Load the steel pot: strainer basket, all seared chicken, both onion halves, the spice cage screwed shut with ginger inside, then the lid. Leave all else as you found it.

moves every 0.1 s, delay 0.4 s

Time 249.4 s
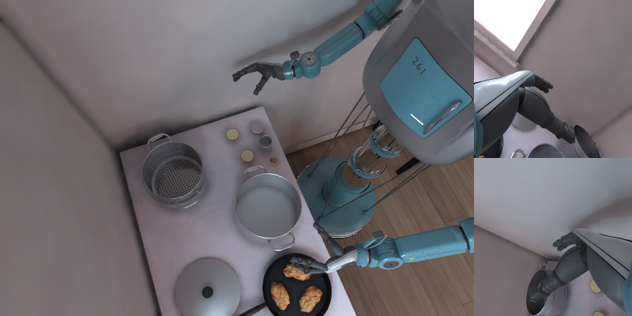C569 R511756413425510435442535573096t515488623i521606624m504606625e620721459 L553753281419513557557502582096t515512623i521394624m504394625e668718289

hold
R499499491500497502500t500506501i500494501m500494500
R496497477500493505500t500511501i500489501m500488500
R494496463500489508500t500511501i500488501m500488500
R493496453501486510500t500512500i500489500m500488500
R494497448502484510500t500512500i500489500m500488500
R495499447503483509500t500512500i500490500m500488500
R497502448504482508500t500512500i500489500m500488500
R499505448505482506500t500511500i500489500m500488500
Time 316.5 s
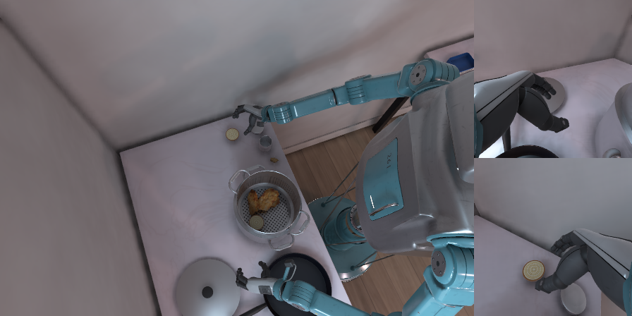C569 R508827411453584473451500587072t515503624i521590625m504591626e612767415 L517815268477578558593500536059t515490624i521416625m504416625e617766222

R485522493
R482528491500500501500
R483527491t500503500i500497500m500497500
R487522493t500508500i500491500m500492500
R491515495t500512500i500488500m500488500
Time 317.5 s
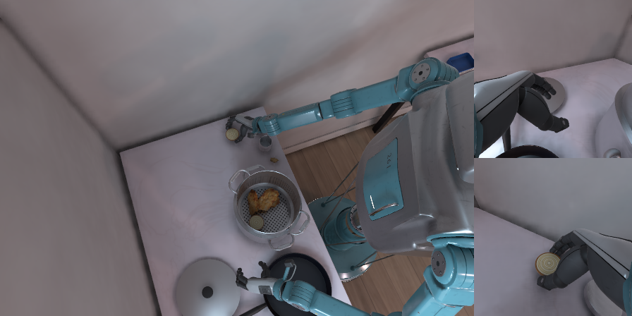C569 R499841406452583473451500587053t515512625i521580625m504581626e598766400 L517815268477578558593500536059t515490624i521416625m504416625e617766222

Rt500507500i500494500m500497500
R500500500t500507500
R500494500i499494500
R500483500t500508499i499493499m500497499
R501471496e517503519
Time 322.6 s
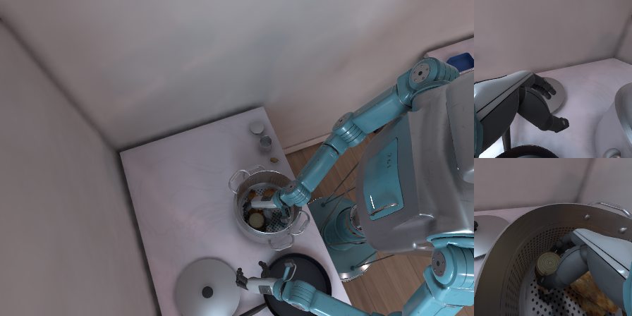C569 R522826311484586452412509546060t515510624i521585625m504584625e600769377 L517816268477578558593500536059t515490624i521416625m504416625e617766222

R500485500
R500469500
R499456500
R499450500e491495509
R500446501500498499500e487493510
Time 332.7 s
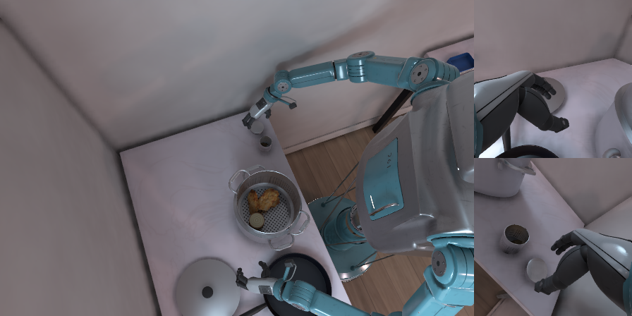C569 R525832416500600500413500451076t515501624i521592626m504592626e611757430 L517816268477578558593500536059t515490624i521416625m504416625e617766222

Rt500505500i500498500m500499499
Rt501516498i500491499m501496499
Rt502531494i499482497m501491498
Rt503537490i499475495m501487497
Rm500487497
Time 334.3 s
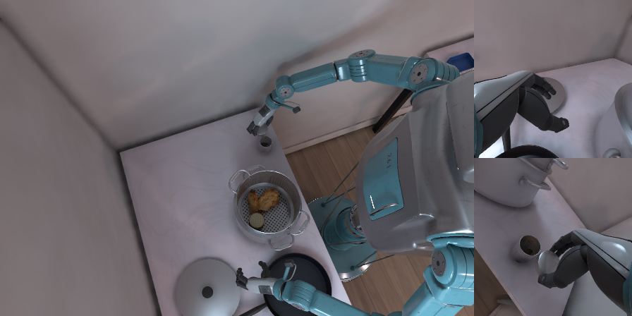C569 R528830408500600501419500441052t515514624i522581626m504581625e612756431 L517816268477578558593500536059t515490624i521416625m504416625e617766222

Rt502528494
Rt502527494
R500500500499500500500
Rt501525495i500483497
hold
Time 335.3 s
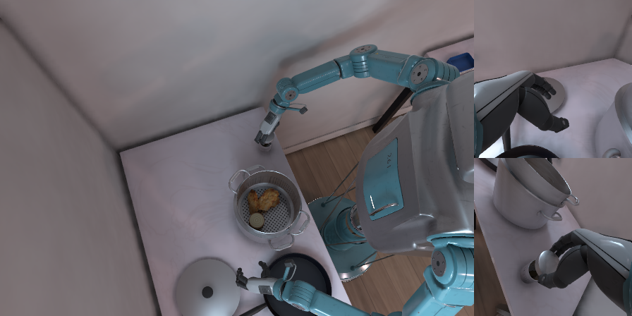C569 R534819394500600500435500424052t515514624i522580625m504581625e614753434 L517816268477578558593500536059t515490624i521416625m504416625e617766222

R500517500t501522496i499486498
R500513500t502524496i500485498m501491499
R500507500t502525496
Ri499484498
R500504500i499485498
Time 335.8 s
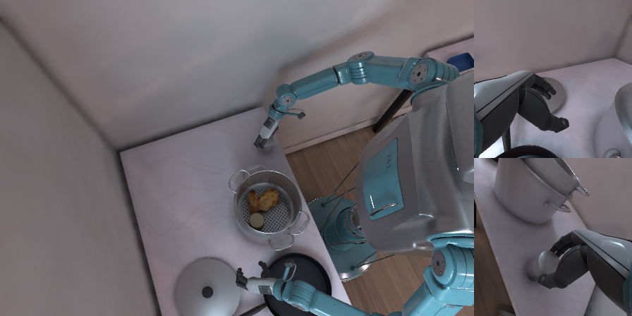C569 R534830395500600500435500424052t515513624i521580625m504581625e613757430 L517816268477578558593500536059t515490624i521416625m504416625e617766222

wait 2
R500504500500518500500e514509496
R500504500500536500500e526517490
R502504500500544499500e531524480
R501504500500547500500e529530465
R501504500500551500500
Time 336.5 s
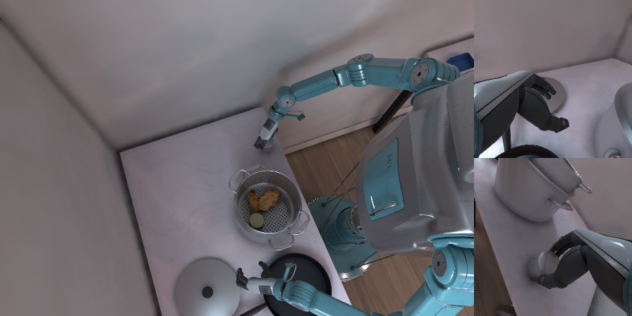C569 R534832394500600500434500424052t515513624i522579625m504580625e612758429 L517816268477578558593500536059t515490624i521416625m504416625e617766222

R501503501500555500500
R502504501500558499500e505524435
R503504501501559499500e489512453
R502504501501556499500e476503472
R501504501501552500500e468497484
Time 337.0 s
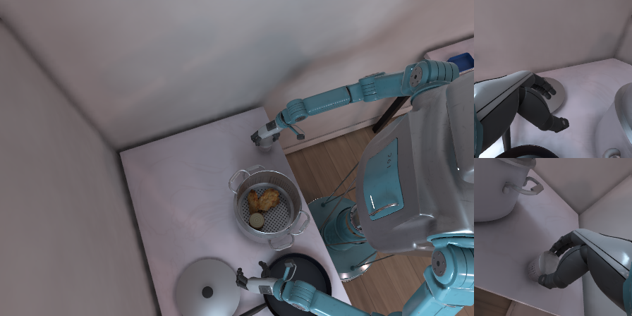C569 R533832394500600500401500490052t514513624i522579625m504580625e626770416 L517815268477578558593500536059t515490624i521416625m504416625e617766222

R501500501501539500500e471495495
R501493501500520500500e483495506
R501485501e494496511
R500476501500501500500e498497509
R500474500
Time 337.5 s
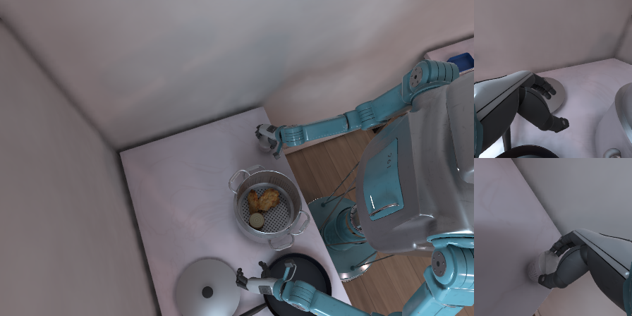C569 R534832394500600500437500578052t514513624i522580625m504581625e620776394 L517816268477578558593500536059t515490624i521416625m504416625e617766222

R499475500
R500482500
Rt503524496m500491498
hold
hold
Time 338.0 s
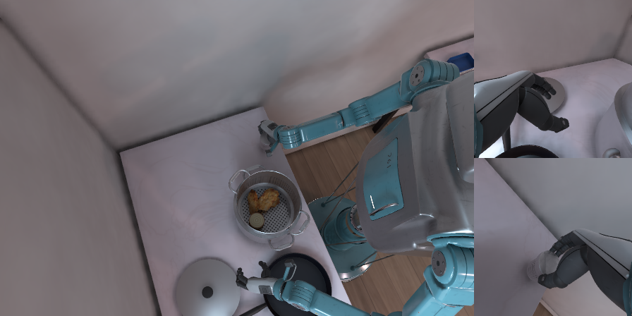C569 R534824394500600500452500588052t515513624i522580625m504581626e616774397 L517816268477578558593500536059t515490624i521416625m504416625e617766222

hold
R500492495496496508500 L503497509501507497500t500502500i500498500m500498500
R502483490492492516500 L507493518503514492500
R504475486489489521500 L511484523506513484500
R504471483486487524500 L515476524508507477500e473481487
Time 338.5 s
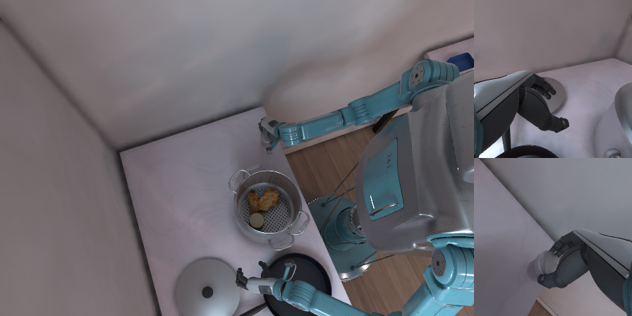C569 R534820394500600500452500588052t516513624i522580625m504580626e615774398 L517816268477578558593500536059t515490624i521416625m504416625e617766222

R503467480483486525500 L515472521509499474500e477486494
R503464478482485523500 L514472516508492473500
R502460476481484521500e526489526 L512472513507488472500
R502458474479483517500t501525495e516487529 L512473512506488472500
R501456472478483512500e503485529 L512475512506488472500
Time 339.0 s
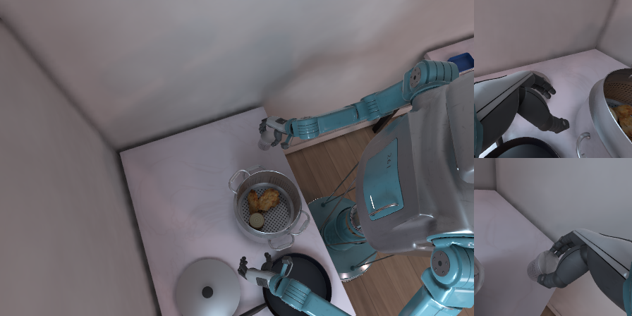C569 R534810388474595482439498580052t516513624i522580625m504580625e630775405 L521809277502575566595479521062t515492624i521414625m504415625e608759215

R499455471479483506500 L511475512507488472500
R498454470480483502500 L511475512507488473500
R498456469480483498500t501523496i499486498m500492499 L512476511506488473500
R498461466477483497500 L513476511506488473500
R498468462474484496500 L513476512507488472500
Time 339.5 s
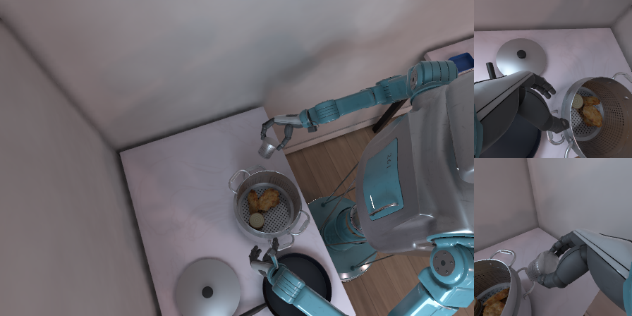C569 R535788373458569441419501559052t516513624i521580625m504580625e641770418 L529795285522558578568433531062t515492624i521414625m504414625e599756217

R498482458471487496500 L512476513507488472500
R498496457470490496500 L511477514506489472500
R498507463474494496500 L508479516505489472500
R498511472480497496500 L505482518505489472500
R499508484489499498500 L502485520504490472500e486496511
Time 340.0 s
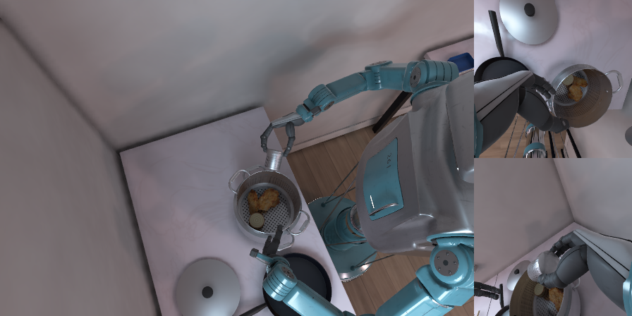C569 R536766355482538409406522528052t516514624i521580625m504581626e628764427 L535781292525534590520407530062t515492624i521414625m504414625e592755221

L499488522504491471500e485494512
L495491523504491471500e485497517
L493494523503492472500e485496517
L492497520502493477500e487496515
L493498515501495483500e491498513
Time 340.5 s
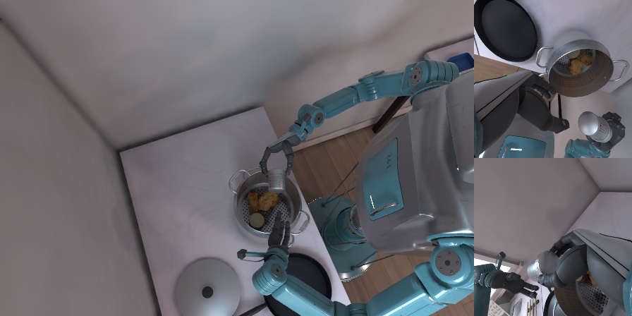C569 R536765337493500400407535507052t515514624i521580625m504581626e625768419 L539769301518512598466408518062t515492624i521414625m504414625e585755228

L496500508501497491500
L499500503
hold
Rt500522496 L500500500500500500500
hold
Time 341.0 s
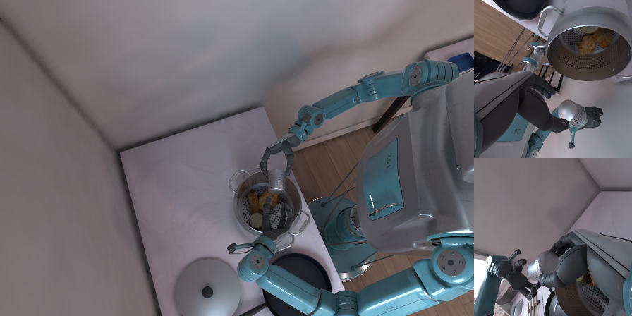C569 R536766337493500400407535507052t515514624i521580625m504581626e625768419 L535766312507501600427431506062t515492624i521414625m504414625e578753236

hold
hold
L502502508502499500500
L503503517504499500500t500497500i500503500m500503500
L504503522t500491500i500509500m500508500
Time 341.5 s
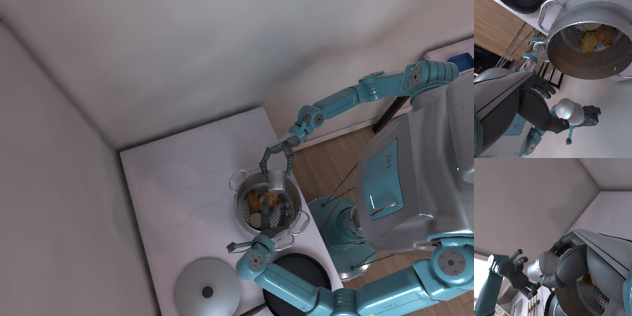C569 R536766337493500400407535507052t514514624i521580625m504581626e625768419 L534766313506500600425434504062t515492624i521414625m504414625e578754237

L502501521501499500500t500496500i500503500m500501500
L502499519t501484498i500510499m500504499
L501499516t500497500i500504500m500504500
L501499510t500502500i500499500
R500500499499500496500 L501500505500500504500m500504500
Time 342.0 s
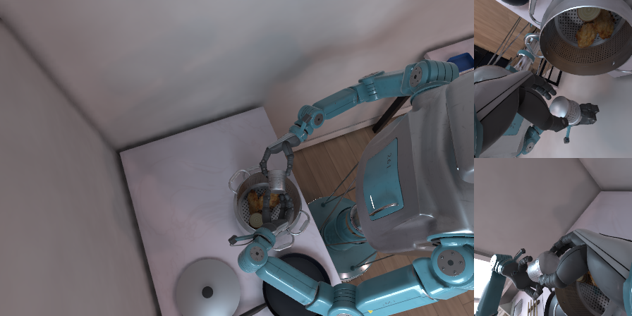C569 R536766337493500400407535507052t514514624i521580625m504581626e625768419 L535767319505496600425433501052t515487624i521420625m504419625e578756240

R500500498497500477500t503522496 L500500502501500523500t501489499i500506500m500501500
R500499499495500457500e478497498 L499499500502500543500t502474495i499517498m501506499
R500499500495500447500 L499498500503500554500t503462489i499525495m501512497
R500500501495500444500 L499499501503500556500t503463488i499524494m501514496
R500500501495500443500 L499500500504500556500t503465489
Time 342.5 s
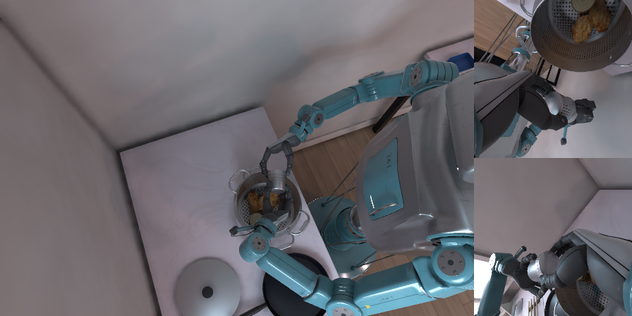C569 R536766337493500400409541506052t514514624i521580625m504581626e625769419 L535766325505496600429429501049t515485624i521420625m504423625e577756243

R500499500495500443500 L500501499505500556500t502468491i499521495m500512497
R500499499494500444500 L500501499505499555500t501473493i499518496m500510497
R500499500494500444500 L500501499505499555500t501478495i500514497m501507498
R501499500494499444500 L500502499506499556500t500483497i500511498m501505499
R501499500495499448500 L500503499505499552500t500486498i500508499m501504500
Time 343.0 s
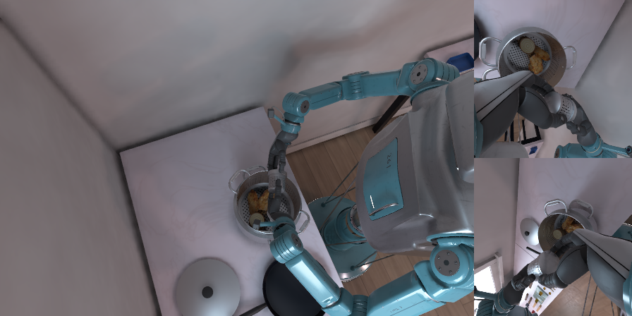C569 R536766337493500400483598501052t515514624i521580625m504581626e608764417 L535766326507499600520402498044t516482624i521423625m504423625e588760232

R501499500497500467500 L499503498503499533500t499487498i499507499m500505499
R500499500499500488500 L498503498501499512500t499486498
Rt500523496i499484498m501491498 Lt499483497i499510498m500506498
Lt500479496i500512498m501507498
Lt500477495i500513497
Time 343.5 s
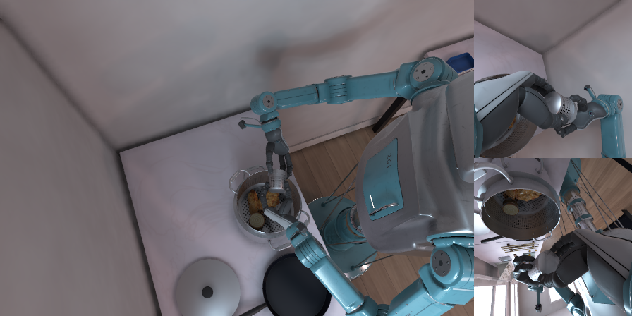C569 R536766337493500400571570495052t516514624i521581625m504581626e590757408 L536765326508500600592461493045t516483624i522423625m504423625e606766227

L499503499t500489498i500506499m500504499
Lt500501500i499500500m499500500
Lt500501500i499499500m499499500
L499502500t500501500i499498500m500498500
Lt500501500i500498500m500497500
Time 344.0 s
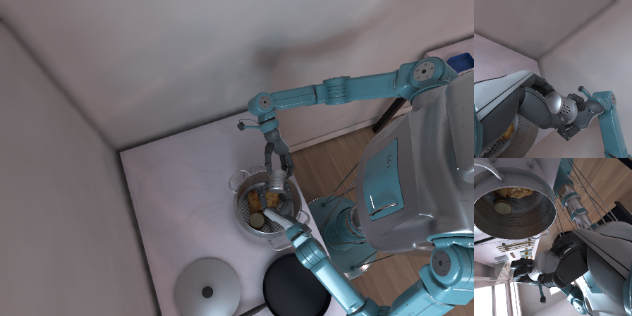C569 R536765337493500400574567495052t516514624i522581625m504581626e588757407 L536765325508499600594466493045t516483624i522424625m504423625e607766226

Lt500502500i500497500m500497500
Lt499505500i500495500m500496500
Li500496500
Lt499502500
hold
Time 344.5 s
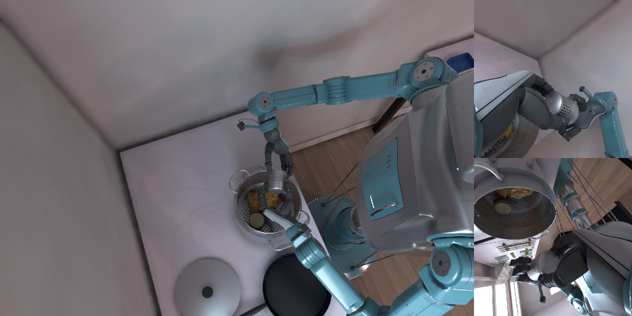C569 R536765337493500400574567495052t516514624i521580625m504581626e589757407 L535766325507500600593465493051t516486624i521421625m504421625e607766226

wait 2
R500500500501500512500 L500500500499500488500
R500500500503500534500 L500500500497500466500e489499506
R500500500505500550500 L500500500495500450500
R500500501506500555500 L499500500494500445500
R500500501505500556500 L500500500494501444500
